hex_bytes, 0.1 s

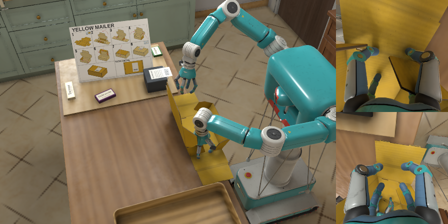R 64 1245 1307, -15 95 -26, 91 3 -41, 55, tips 0 -34 123, 35 0 123, 0 34 123, -34 0 123. L 126 1314 979, 0 100 0, -24 0 -97, 78, tips 0 45 123, 45 0 123, 0 -47 123, -46 0 123. Base. Camera 1329, -1 73 68, 100 2 0

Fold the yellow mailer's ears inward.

7A67A684D7B67FC9BB8FB80080080080080080080080080080080080080080080080080080062A80080080080080080080080E803800800800800800800
